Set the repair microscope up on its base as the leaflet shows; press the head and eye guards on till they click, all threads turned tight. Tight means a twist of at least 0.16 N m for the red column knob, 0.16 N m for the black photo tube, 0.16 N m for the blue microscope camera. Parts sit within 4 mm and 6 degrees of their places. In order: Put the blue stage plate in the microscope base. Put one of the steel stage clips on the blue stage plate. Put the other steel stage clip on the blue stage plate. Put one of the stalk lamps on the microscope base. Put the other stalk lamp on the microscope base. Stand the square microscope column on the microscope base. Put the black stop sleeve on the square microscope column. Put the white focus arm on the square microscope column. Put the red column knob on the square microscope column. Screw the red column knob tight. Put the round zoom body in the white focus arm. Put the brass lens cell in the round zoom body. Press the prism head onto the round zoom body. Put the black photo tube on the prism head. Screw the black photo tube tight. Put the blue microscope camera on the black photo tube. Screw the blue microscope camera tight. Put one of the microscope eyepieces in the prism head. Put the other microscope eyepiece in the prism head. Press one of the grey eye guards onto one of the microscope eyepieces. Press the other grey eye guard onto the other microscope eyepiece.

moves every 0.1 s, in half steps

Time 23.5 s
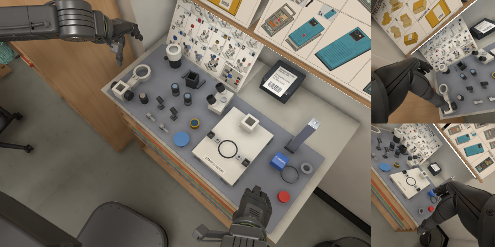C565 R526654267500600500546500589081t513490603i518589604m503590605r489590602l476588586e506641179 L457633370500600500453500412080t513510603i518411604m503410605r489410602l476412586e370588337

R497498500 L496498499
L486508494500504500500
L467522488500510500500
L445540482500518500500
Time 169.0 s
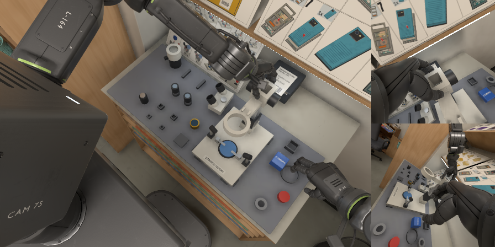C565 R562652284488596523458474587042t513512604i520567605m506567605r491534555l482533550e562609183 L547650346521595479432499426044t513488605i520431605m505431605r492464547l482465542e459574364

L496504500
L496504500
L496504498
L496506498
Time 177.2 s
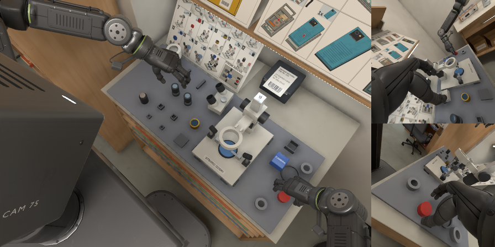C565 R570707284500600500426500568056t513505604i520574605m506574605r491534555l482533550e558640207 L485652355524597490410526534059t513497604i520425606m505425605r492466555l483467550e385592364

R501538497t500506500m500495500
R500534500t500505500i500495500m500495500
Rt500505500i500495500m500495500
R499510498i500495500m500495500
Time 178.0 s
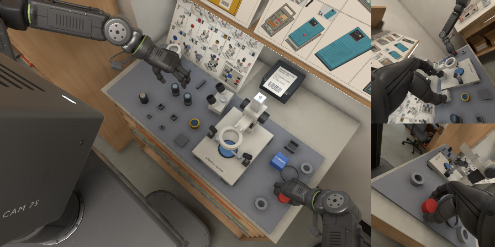C565 R570713283500600500426500568032t513516605i520560605m506561606r491534555l482533550e557643209 L485652355524597490410526534059t513497604i520425606m505425605r492466555l483467550e385592364

Rt499500500i501500500m500499500
Rt500508498i500497499m500496498
Rt501517496i499494498m499493497r500500497l501500498
Rt502522494i498490498m499490496
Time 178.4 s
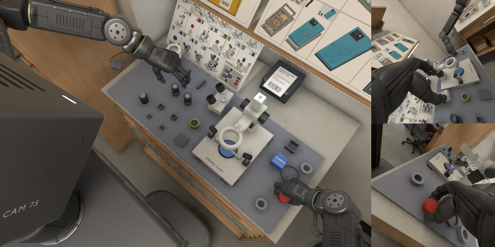C565 R570713283500600500426500568030t513517604i520559605m505560605r491534555l482533550e557643209 L485652355524597490410526534059t513497604i520425606m505425605r492466555l483467550e385592364

Rt502520495
Rt502520495i499489498m500489497r500500498l501500498
R499486498r500500498
R497464499r500500498l500500498
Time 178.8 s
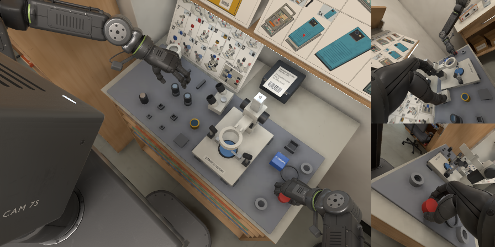C565 R570713283500600500426500568029t513518604i520559605m505559605r492534552l483533547e557643209 L485652355524597490410526534059t513497604i520425606m505425605r492466555l483467550e385592364

R498434504500504500500
R495410510500506500500i498490497m500490496r500500498l500500498
R491392520501508502500e525460483
R487384532501508502500
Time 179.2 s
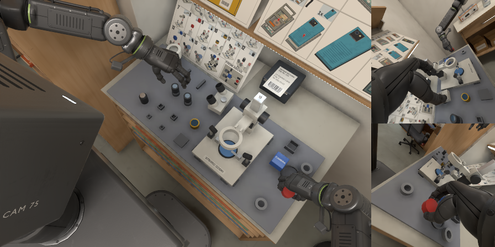C565 R569697286500600500429500570028t513518604i520559605m505559605r492534549l482533545e560638205 L485652355524597490410526534059t513497604i520425606m505425605r492466555l483467550e385592364

R482380544501510502500r500501498l500501498
R477382554500510500500
R473386563500510500500e531470535
R469392573501510502500e533468550
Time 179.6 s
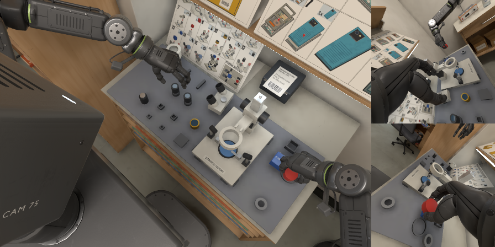C565 R566677296501600500433500574028t513518604i520559605m505559605r492535548l482534543e564633208 L485652355524597490409526534059t513497604i520425606m505425605r492466555l483467550e385592364

R466398579501510502500e535464561
R465404585501510502500t501521495i499491498r500501499l500501500e532462572
R464410590500510500500e529462581
R460416595500510500500e524462589
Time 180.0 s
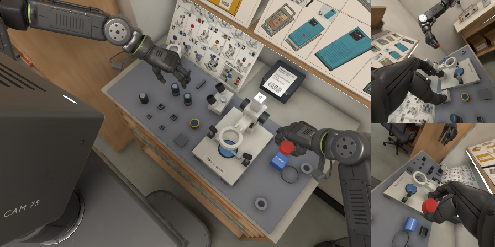C565 R561663309500600500437500578029t513518604i520559605m505559605r492535547l482535543e570626219 L485652355524597490409526534059t513497604i520425606m505425605r492466555l483467550e385592364

R457426602500510500500e516466598 L498500497
R455436607503510501500e506472606
R455448610503510501500e496478608
R455462610503510501500e491470608
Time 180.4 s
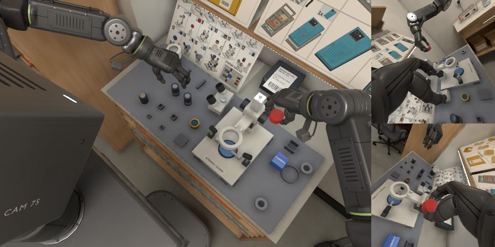C565 R553651329500600500442500582028t513518605i520559605m505559605r492535547l482535543e572621236 L485652355524597490409526534059t513497604i520425606m505425605r492466555l483467550e384592364

R459474602502510499500e486472600
R464488587502508499500e482478586
R474502565502506499500e480494564
R483514541
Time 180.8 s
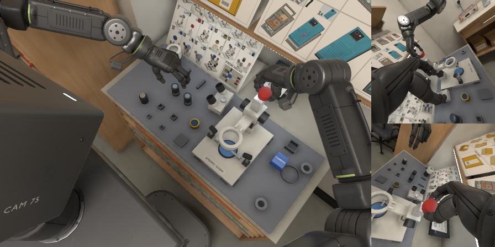C565 R547650344500600499446501584028t513518605i520559605m505559605r492535547l482535543e569617252 L485652356524597490410526534059t513497604i520425606m505425605r492466555l483467550e384592364

R491518520
R495514508
R500506500502502499500
Rt500520494m500490497r500501500
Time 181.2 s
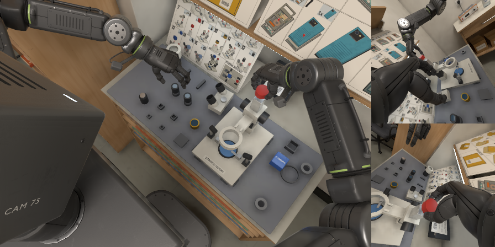C565 R547652346500600500446500584028t513518605i520559605m505559605r492535547l482535543e568618254 L485652355524597490410526534059t513497604i520425606m505425605r492466555l483467550e384592364

R500500496
hold
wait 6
R501498497
hold
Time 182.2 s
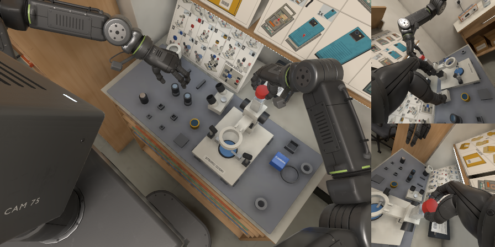C565 R547652346501600500447500585028t511518604i520559605m505560606r492536547l482535543e568618254 L485652355524597490410526534059t513497604i520425606m505425605r492466555l483467550e384592364

Rt503520494i499490497
hold
hold
R501500494501500502500
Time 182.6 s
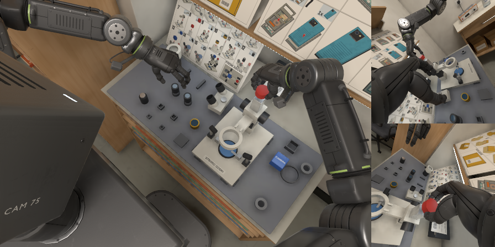C565 R547652346500600500447500585028t512518604i521559605m505559606r492536547l482535543e568618254 L485652355524597490410526534059t513497604i520425606m505425605r492466555l483467550e384592364

R502502492
R502504492502500503500
R500504493
R500506496
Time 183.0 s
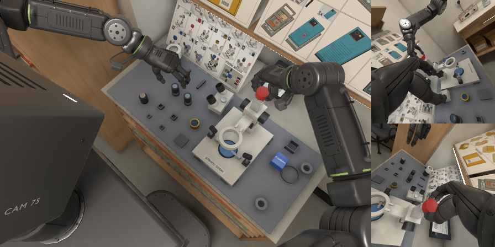C565 R547653345499600501447499585028t512518604i521559605m505559606r492536547l482535543e568619253 L485652355524597490410526534059t513497604i520425606m505425605r492466555l483467550e384592364

R499506498500500500500
R499506498
R499508498
R501510497
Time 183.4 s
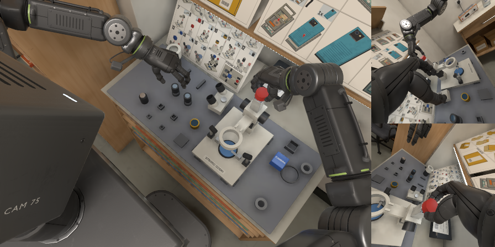C565 R547654345499600501447499585028t512518604i521559605m505559606r492536547l482535543e568620253 L485652355524597490410526534059t513497604i520425606m505425605r492466555l483467550e384592364

R501512497
R500508496
hold
hold
hold
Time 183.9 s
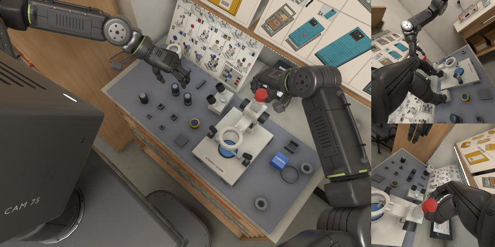C565 R547656345499600501447499585028t512518604i521559605m505560606r492536547l482535543e568620253 L485652355524597490410526534059t513497604i520425606m505425605r492466555l483467550e384592364

hold
R501500497
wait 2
R500500496500544500500
R500502496500590500500 L501498497
R500500496501624502500
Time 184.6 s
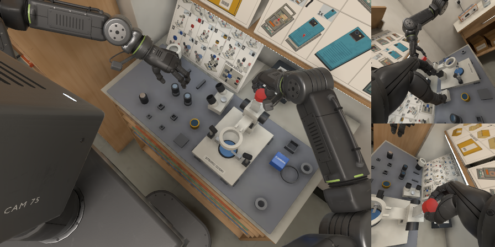C565 R547656345500600500474500597028t512518604i521559605m505560605r492536547l482535543e568621251 L485652355524597490410526534059t513497604i520425606m505425605r492466555l483467550e384592364

R500500496504634502500t504520495i498490498m500489496
R498500497505638501500e491496527
R496500498504638500500e495450557
R493500500503630501500e500368589
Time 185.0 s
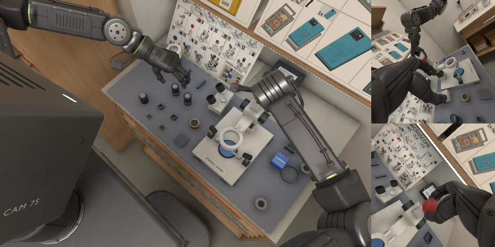C565 R547656345499600501542499591028t512519604i521559605m506560605r492536547l482535543e568620253 L485652355524597490410526534059t513497604i520425606m505425605r492466555l483467550e384592364

R494500499503622501500e487310609
R500502496502622499500e450282625 Le503496501
R505502492499630498500t506518495i498488497m499487496e406300630
R509500492498638497500e371340626
